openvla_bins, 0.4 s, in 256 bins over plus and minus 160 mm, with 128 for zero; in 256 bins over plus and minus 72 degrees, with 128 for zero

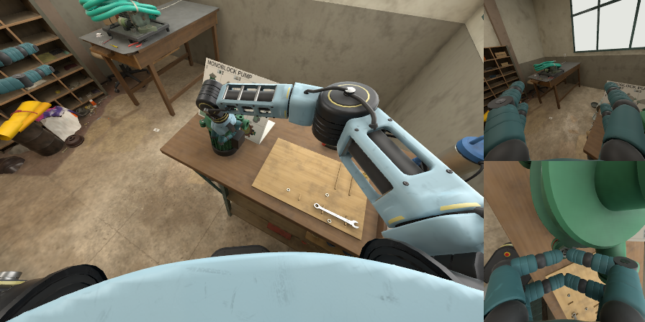R -50 -105 637, 14 28 95, 70 -71 11, 3, tips 19 -9 108, 19 10 110, -19 6 108, -19 -6 108. L -456 -192 296, -12 -80 59, 98 -2 18, 112, tips 19 66 131, 19 -66 131, -19 -66 131, -19 66 131. Base. Camera 676, 0 -54 -84

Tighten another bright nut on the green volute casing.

119 132 128 138 148 194 0 128 134 121 128 120 116 128 121 118 128 135 118 128 128 128 128 128 128 255 128 128 128 128 128 128 128 128 128 128 128 128 128 128 128
